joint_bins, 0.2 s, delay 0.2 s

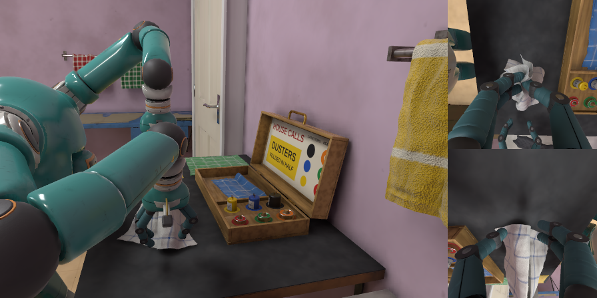R joints 48 86 -15 138 100 -79 -118, 348 -217 66, 0 33 -94, -100 0 0, 50, tips 0 -34 146, 12 33 147, -12 33 146. L joints 154 35 -100 109 -54 75 92, 348 -27 164, 0 15 -99, 100 -1 0, 0, tips 0 9 146, 12 -4 148, -12 -7 146. Torso joints 388. Base. Camera 313 -822 413, 25 94 -25, 97 -25 2

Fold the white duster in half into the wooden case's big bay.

126 122 130 124 132 134 125 101 128 128 128 128 128 128 128 128 128 126 134 130 129 128 139 125 0 128 128 128 128 128 128 128 128 128 128 128 128 128
